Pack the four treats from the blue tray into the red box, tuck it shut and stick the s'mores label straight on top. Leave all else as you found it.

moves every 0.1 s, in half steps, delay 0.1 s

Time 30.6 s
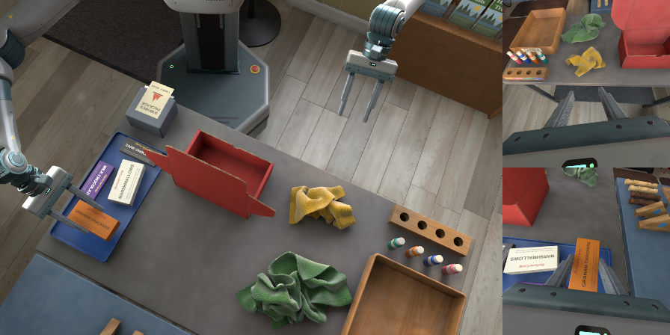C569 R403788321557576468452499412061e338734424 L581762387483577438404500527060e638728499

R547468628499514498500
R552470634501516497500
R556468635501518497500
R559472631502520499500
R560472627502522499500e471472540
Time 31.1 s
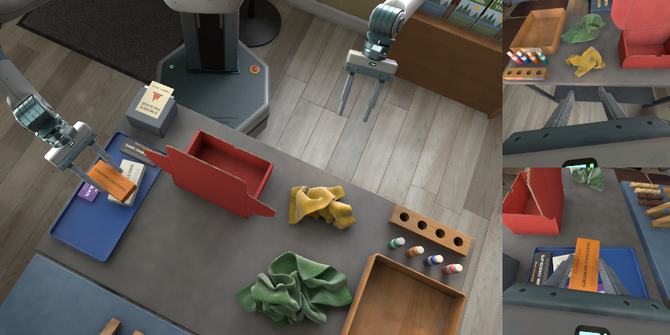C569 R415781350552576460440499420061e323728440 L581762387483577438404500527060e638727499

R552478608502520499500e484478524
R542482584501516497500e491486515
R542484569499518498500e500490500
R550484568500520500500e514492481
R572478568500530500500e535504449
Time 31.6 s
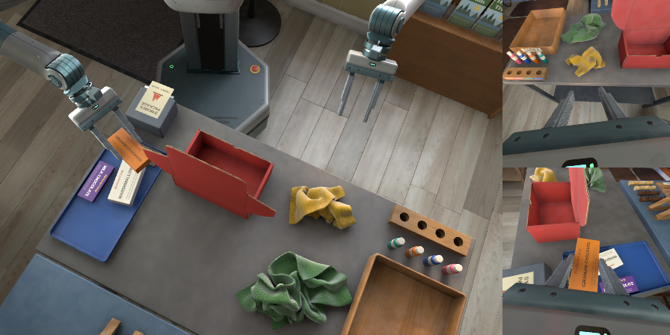C569 R424778368546576454430499429061e321725444 L581762387483577438404500527060e638727499

R592472559500540500500e569502410 Le501498497
R603470539499546498500e601496379
R603474513499546498500e625484369
R589474495499540498500
R571480488499532498500
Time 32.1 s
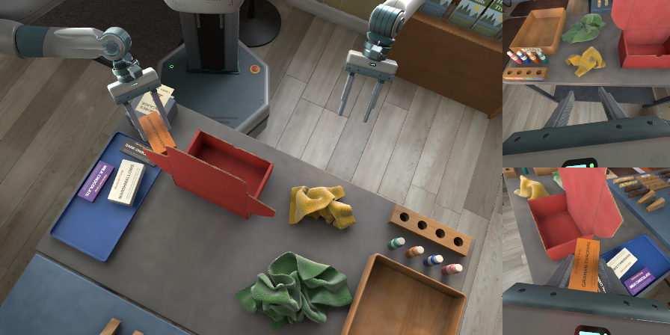C569 R447772376528575441410499456061e343722419 L581762387483577438404500527060e638727498

R568484480500532500500
R583486470500538500500
R603490457500546500500e682486413
R619492448499554498500e704484423
R621498443499558498500
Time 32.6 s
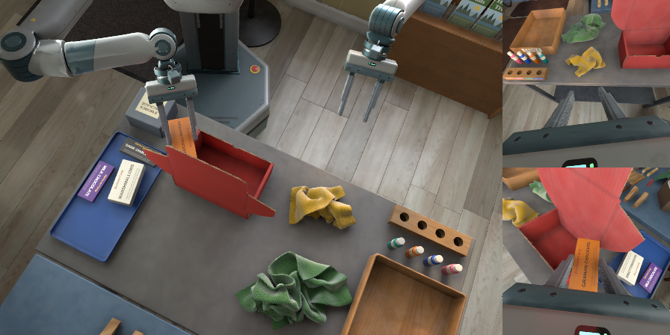C569 R467770368509576435401499486061e377719400 L581762387483577438404500527060e638727499

R620504439500560500500e711480461
R616508436498558501500e707462482
R614510435497558499500e706462500
R601510440497552499500e686466515
R585508449497544499500e657482523
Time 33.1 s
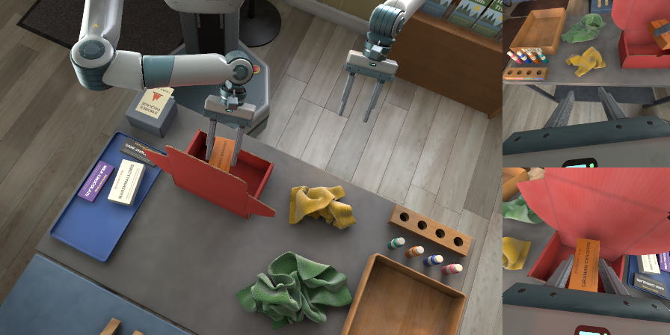C569 R493772353479576438405499531061e423713396 L581762387483577438404500527060e638727498

R557504465497530499500
hold
R504498494
hold
hold
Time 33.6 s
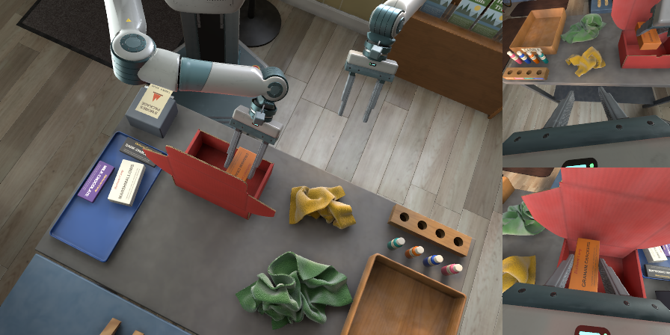C569 R501773349471575441410499544061e436712399 L581762387483577438404500527060e638727498

hold
hold
R496520502499500498500
R496546500
R495576498
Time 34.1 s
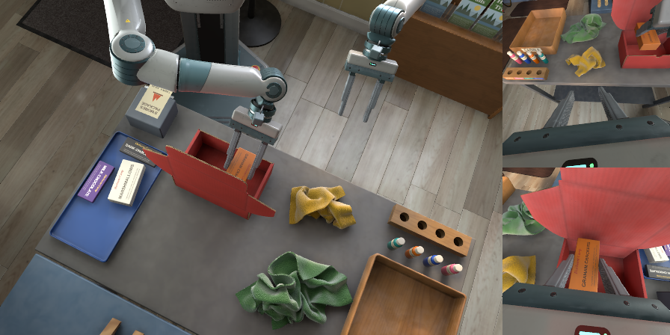C569 R500777349471575441410500543061e436714398 L581762387483577438404500527060e638727498

R496590495
R497590497
R497576497
R496560500
R496544502
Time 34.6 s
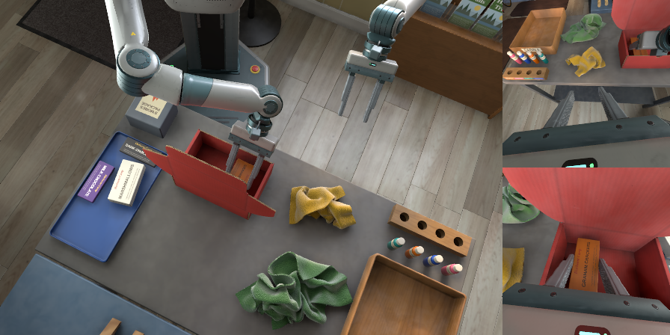C569 R500795347471575441410500544061e436726398 L581762387483577438404500527060e638727498

R499528503
R498510501500498500512
hold
hold
hold
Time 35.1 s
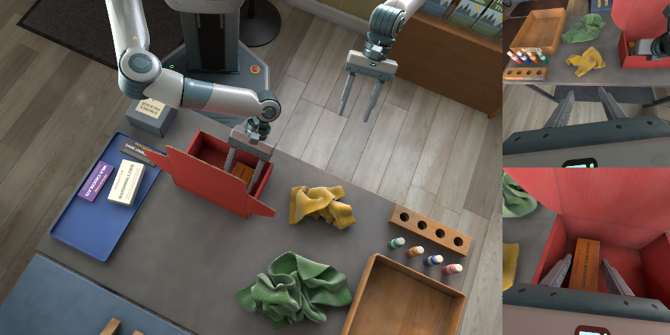C569 R500799347472575441410500543073e436728398 L581762387483577438404500527060e638727498

hold
R499498503
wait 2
R498466505
R499432509499502498500
R496400512
R490396517500500500500
R467414525
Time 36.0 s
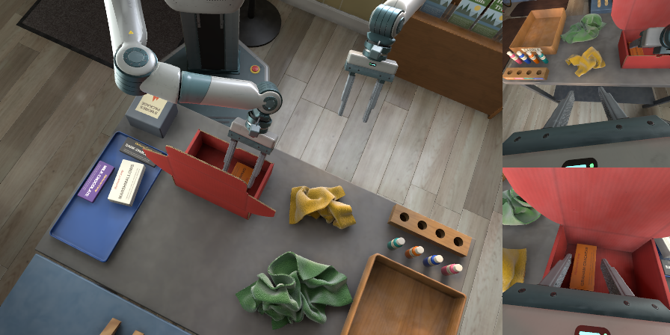C569 R499785349472575441410501543073e435720397 L581762387483577438404500527060e638727498

R443440535500496500500e443450494
R412464548502496499500e411436494
R387476561502494499505e390438496
R370484568504494500500
R364488570504492500500
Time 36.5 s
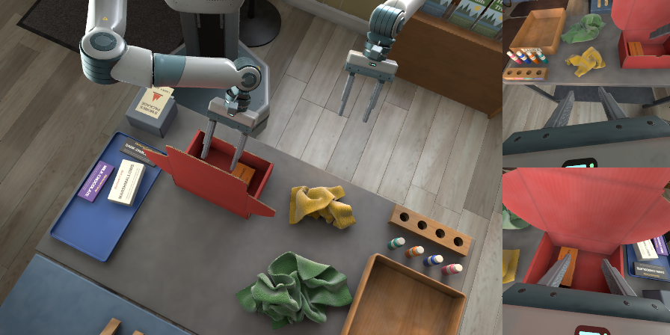C569 R481776360475576440408501539078e414707397 L581762387483577438404500527060e638727498

R362492564506492500500
R362494560506492500500
R375498548506492500500e369494523
R392502537506494500500e387496526
R406508524506494500500e397500528
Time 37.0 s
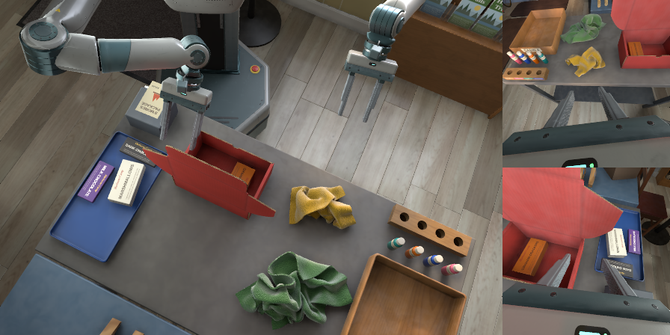C569 R453775372480578441405501533078e384705401 L581762387483577438404500527060e638727499

R411512511504494500500e402508530
R398520491504494498500e387518541
R390528470504494498500e376526550
R401530459502494499500e392528547
R421530457e420526538
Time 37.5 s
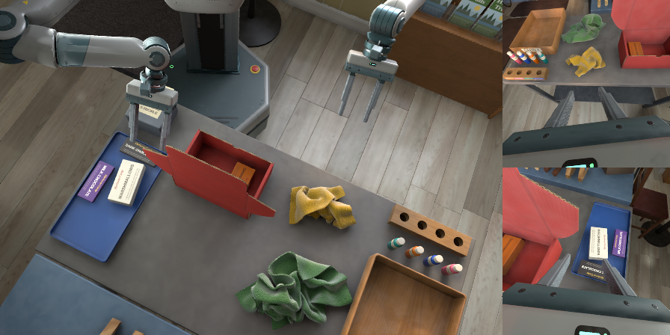C569 R431780369484580442404501528078e359708410 L581762387483577438404500527060e638727499

R438528450500496500500e443524530
R443530442e453524526
R453528439500496500500
R466522445
R483512466
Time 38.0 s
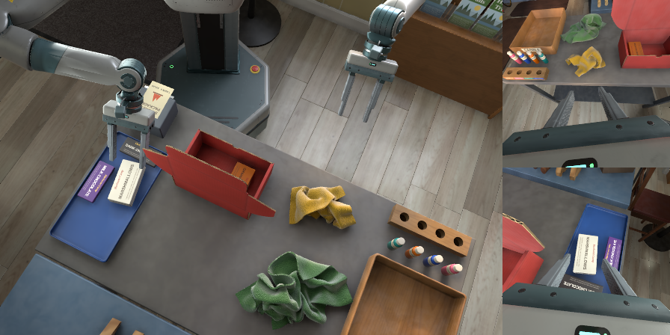C569 R419786356485580442403500525078e349713416 L581762387483577438404500527060e638727499

R493504483
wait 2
R499498503
R498502501
R499514492500498500500
R497530482
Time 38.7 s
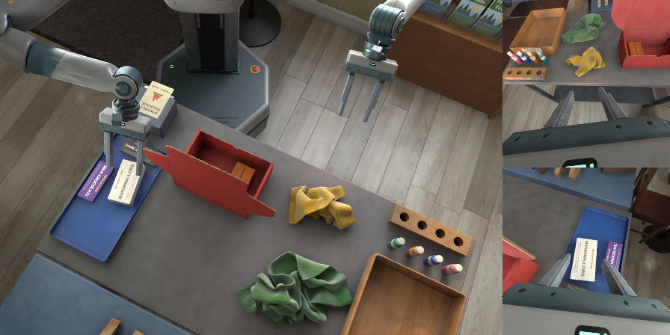C569 R418787354485580442403500525078e349715416 L581762387483577438404500527060e638727499

R497544482
R498552486e509530490
R499552492e508528492 Le501498497
R498546496498500501497
R497532499
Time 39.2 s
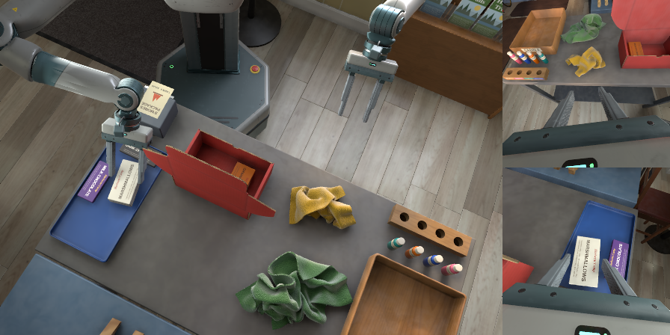C569 R418798350486580442403500524078e350721414 L581762387483577438404500527060e638727499

hold
R498502501500500500497
hold
R499498503500500500497
hold
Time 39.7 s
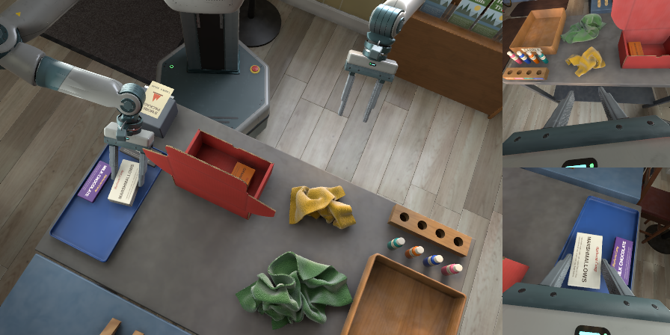C569 R418801350485580442403500524069e350722414 L581762387483577438404500527060e638727499

R498498501499500498497
hold
hold
R499494503
R497472503
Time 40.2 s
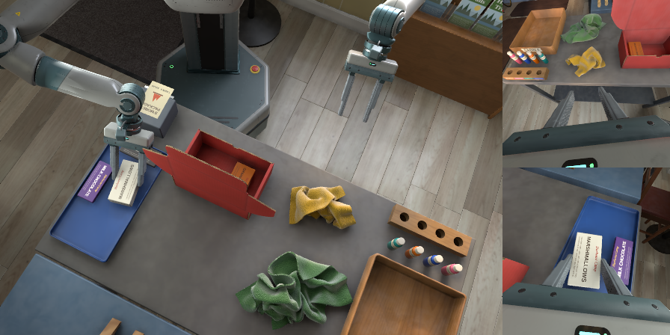C569 R418801350486580442403500524067e350722414 L581762387483577438404500527060e638727499

R497446508
R492430523e486458514
R492430542e485454517
R504434568
R521440587500502500500
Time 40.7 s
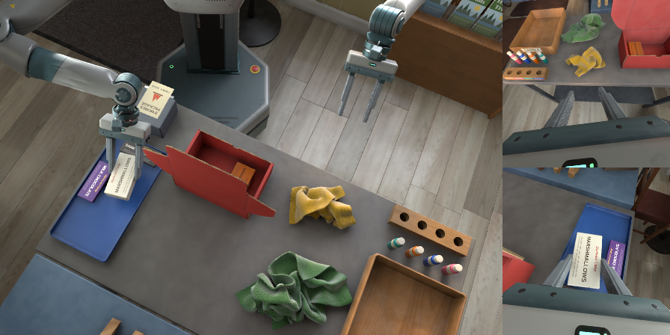C569 R417790353486580441403501524067e348716416 L581762387483577438404500527060e638728499

R539448594501504502500
R547458591e546468474
R547466576501504502500e549472471
R546472563500504500500e553474471
R562472554500504500500e575474462
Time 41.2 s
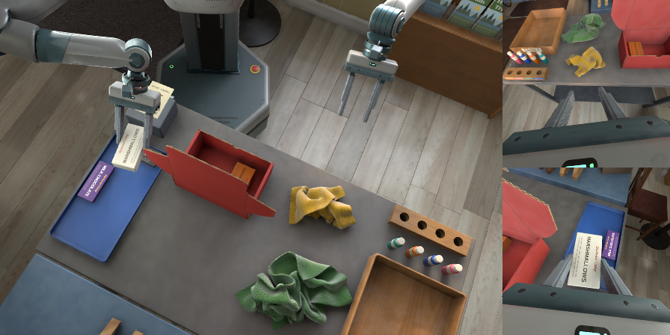C569 R426779373484580442404500526067e355707413 L581762387483577438404500527060e638727499

R584468550502506499500e600470454
R602470531502508499500e622472449
R606476510500508500500e624480455
R590484493500506500500e605486467
R573490482500506500500e583496476
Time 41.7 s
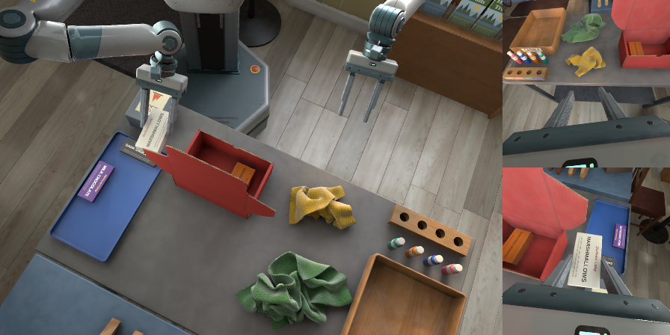C569 R446773380481580443405500531067e379702403 L582762387483577438404500527060e638727499

R578492469499506498500e589496480
R597496457499508498500e606476484
R615502443499510498500e631478486
R619506437500512500500
R605510441500512500500
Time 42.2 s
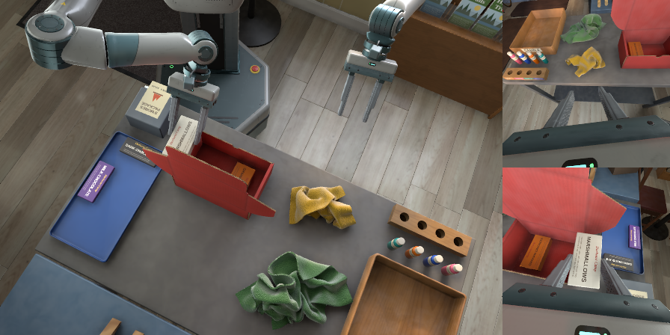C569 R464772372478580444407500537067e397698399 L581762387483577438404500527060e638727498

R581510451497510499500
R548506469
hold
hold
hold
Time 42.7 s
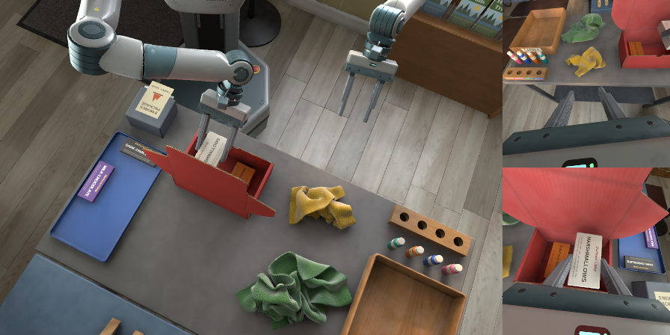C569 R481775362474580446410500543067e416701398 L581762387483577438404500527060e638727498

hold
hold
hold
R497522499
R495548493502502499500
R494580492
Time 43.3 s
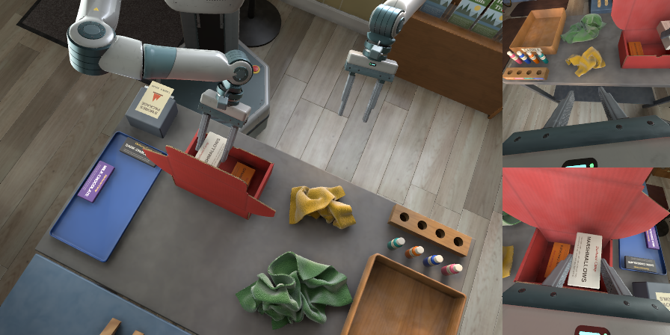C569 R481777362474580446410500543067e416704397 L581762387483577438404500527060e638727498

R494594490
R493592494e510556492
R494576496
R495558498
R497546499
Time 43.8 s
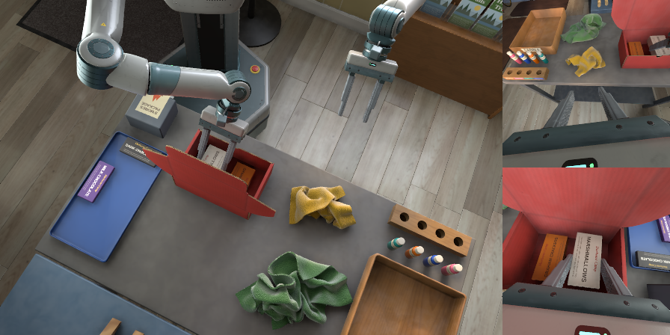C569 R480796360474580447410500544067e417715395 L581762387483577438404500527060e638727498

R498528501
R499512503500500500512
hold
hold
hold
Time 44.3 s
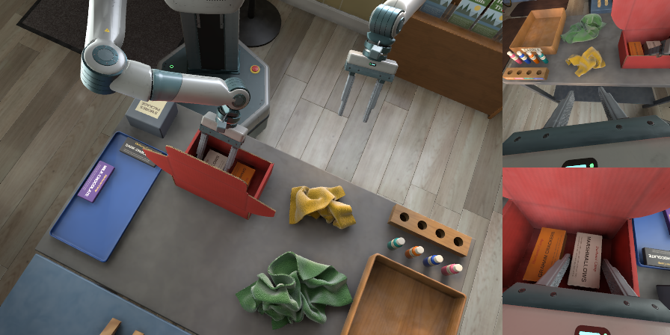C569 R480801360474580447410500544079e417718395 L581762387483577438404500527060e638727498

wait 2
R499468503
R500434504497498499500
R501398508497494499500
R500384511498486501500
R502396510500474500500e466428512
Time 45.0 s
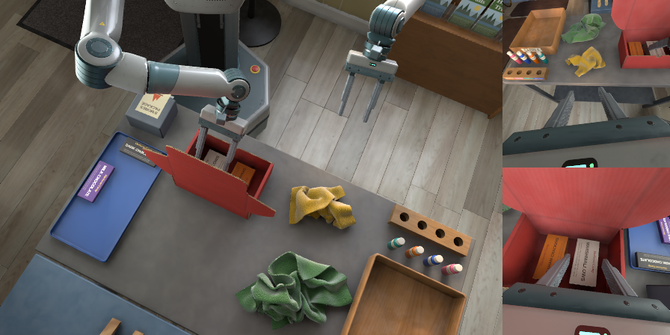C569 R480786360476580445408500540079e415709396 L581762387483577438404500527060e638727498

R503420507500464500500
R499448507500462500500
R492464508497462499540
R474476511497458499540
R449482519497452499540
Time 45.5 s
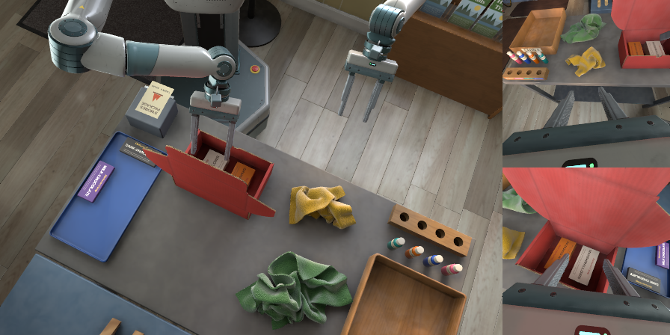C569 R480774362491579440401501516100e406700398 L581762387483577438404500527060e638727498

R418488528500446500513
R395494535500444500500e319500545
R387500536500448500500e317508559
R395504535497456499500e332516566
R418506528500468500500e374518557
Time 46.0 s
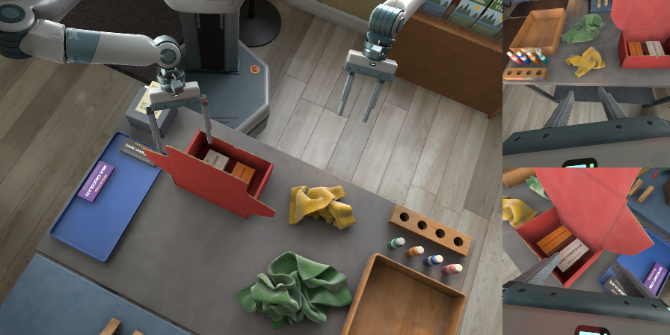C569 R459773369518578440404501472128e364700409 L581762387483577438404500527060e638727499

R437506520500476500500e406514550
R431506516500476500500e400516561
R407510517500468500500e377522589
R382516513500460500500e356532617
R372520506499456498500e360532632
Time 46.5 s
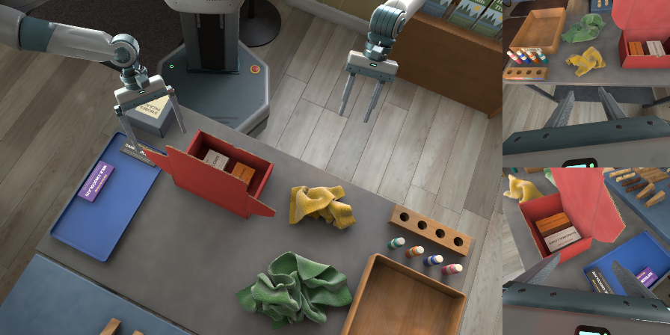C569 R440775373531578446413500451128e338705427 L581762387483577438404500527060e638727499

R377522491497458499500e389522623
R389522479497460499500e421516600
R400522468498462501500e447514574
R409524458498464501500e464522550
R412524450498466501500e474546531
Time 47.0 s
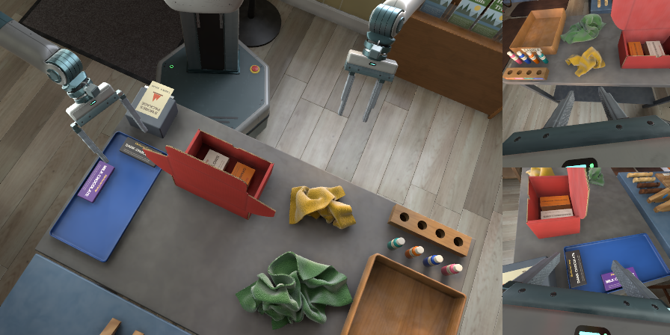C569 R416781368547578457432500426128e320709449 L581762387483577438404500527060e638727499

R411526442498466501500e483572511
R406530437500464500500e491576499
R410530440500466500500
R423524446498470501500
R450514463498478501500
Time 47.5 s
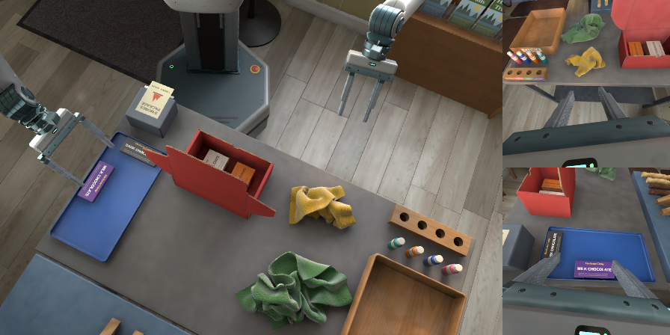C569 R397787356555578470451501413128e318721450 L581762387483577438404500527060e638727499

R473506481
hold
hold
hold
hold
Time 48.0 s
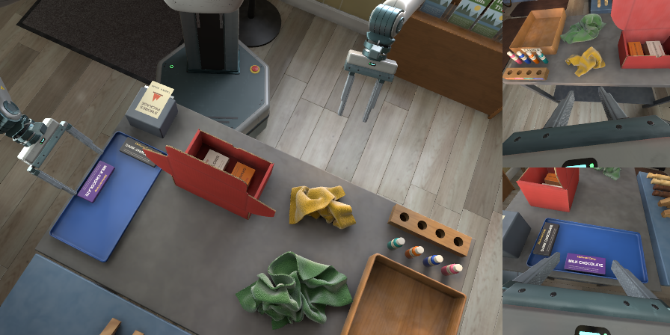C569 R392788352557578473458500409128e319724447 L581762387483577438404500527060e638727499

hold
R501498502
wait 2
R501500502498500501500
R506512500493500503500
R512526497489502505500
R515540494485502506500
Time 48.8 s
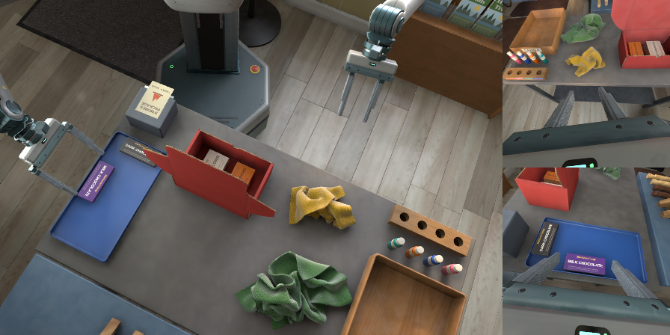C569 R393790352556578471458497409128e319724447 L581762387483577438404500527060e638727499

R515544494485500506500
R511546495489500505500
R509540496
R503526497
R500512494
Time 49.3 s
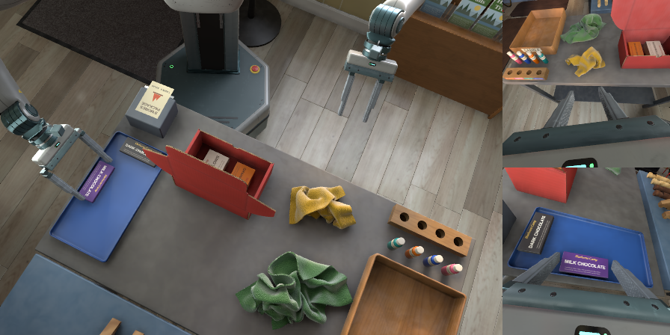C569 R396800350553577465457489410128e319728446 L581762387483577438404500527060e638727499

R496504495506500498500
R497506497511500495500
R497510499515500494500
R500510500515500494500
R500506500511500495500
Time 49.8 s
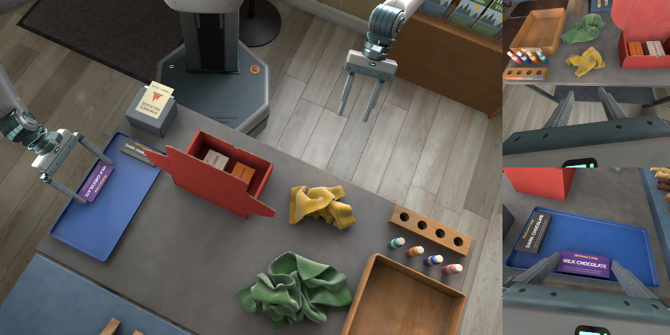C569 R395802349556578470457496410128e321729444 L581762387483577438404500527060e638727499

R500500500506500498497
hold
R499498503500500500497
hold
R499494503
R502474504500500500496
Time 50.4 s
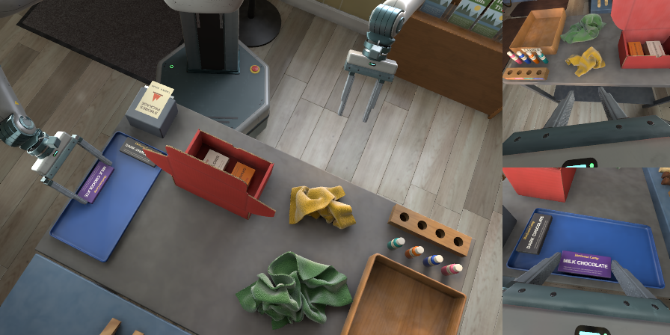C569 R395802349557578473457500410124e322730442 L581762387483577438404500527060e638727499

R505450507500504500509e495474504
R522436521500510500500e491462515
R544432538500518500500e487456521
R566440555500526500500e488452522
R581446564500532500500
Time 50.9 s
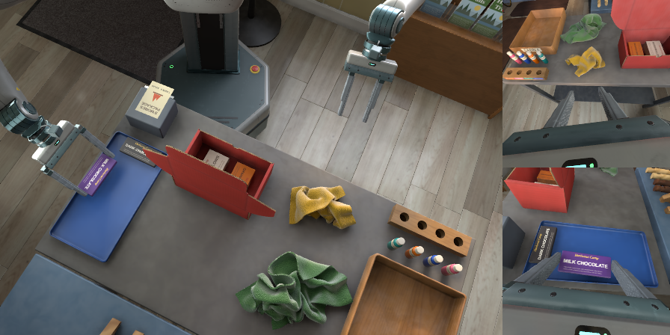C569 R400792353554578469450500413124e320724445 L581762387483577438404500527060e638727499

R584454565499532498500
R579460560501528497500
R569468551501524497500
R560472544502522499500
R568474539500528500500
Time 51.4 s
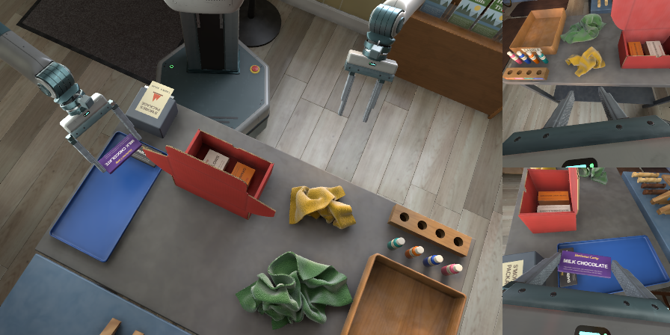C569 R419782366545578457431500427125e321714445 L581762387483577438404500527060e638727499

R583470539500534500500
R600468532499542498500
R611470521499548498500
R605476508499548498500
R586484499499540498500
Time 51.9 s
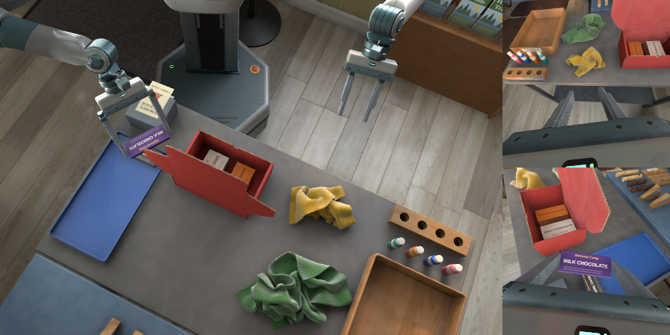C569 R440776372530578445412499452125e338710425 L581762387483577438404500527060e638727498

R570488492499534498500
R567490485499536498500e617486423
R579492476500542500500e645484417
R595494462500552500500e677484415
R605498451500558500500e693494423
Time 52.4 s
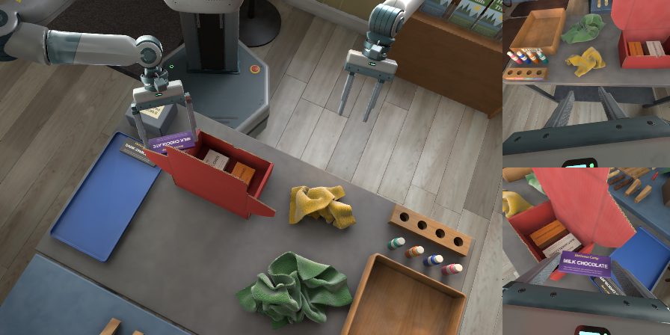C569 R458775367511578438402500482125e367707406 L581762387483577438404500527060e638727499

R606500443497562499500e698500439
R601500436497562499500
R595502432497562499500
R586504436497556499500
R571504446497546499500
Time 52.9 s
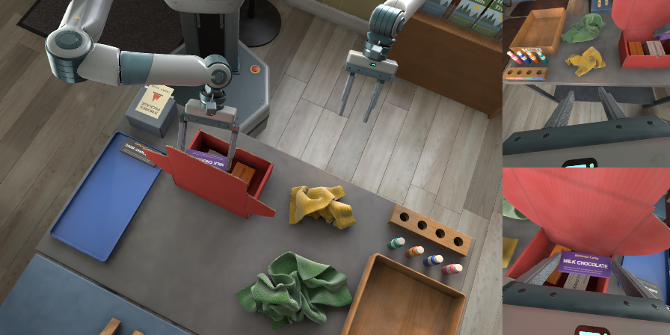C569 R481776352481578440404500530125e409709396 L581762387483577438404500527060e638727498

R549500462497532499500
R524498479
R505498491499506498500
hold
R496498502
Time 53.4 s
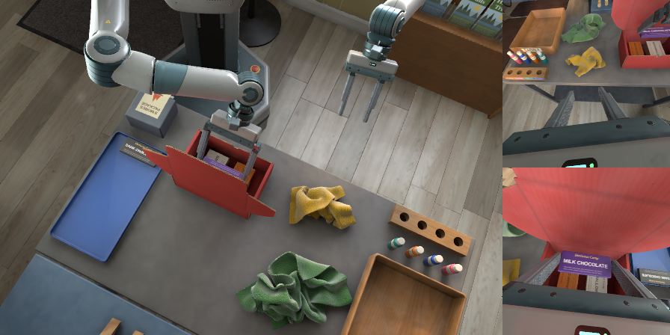C569 R487776347473578443410500543125e422711396 L581762387483577438404500527060e638727498

hold
R496510502
R492534497501500502500
R490560491
R488574488
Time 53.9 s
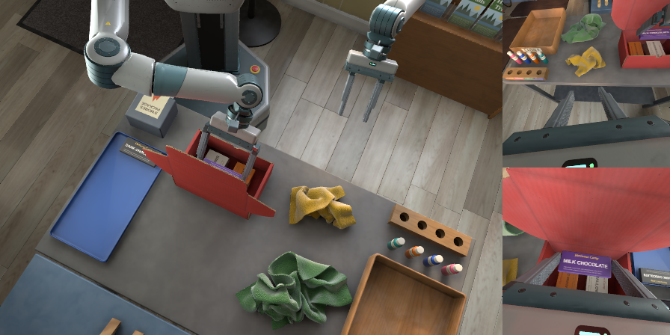C569 R487781346472578444410500543125e422715396 L581762387483577438404500527060e638727499

R492574490
R494564496
R496544500
R496522502
R498508501500500500510
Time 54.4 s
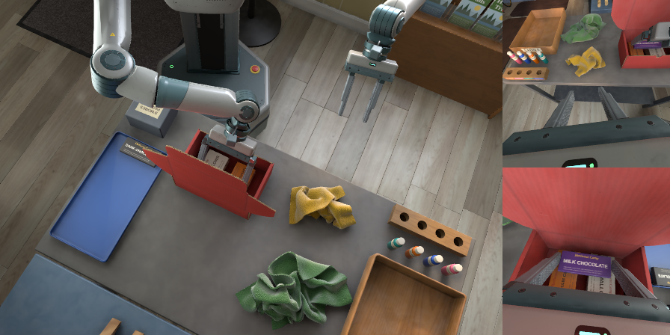C569 R485794345472578444410499543125e422722395 L581762387483577438404500527060e638727499

hold
R499498503
hold
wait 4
R500468504499500498500
R500436511e499456503
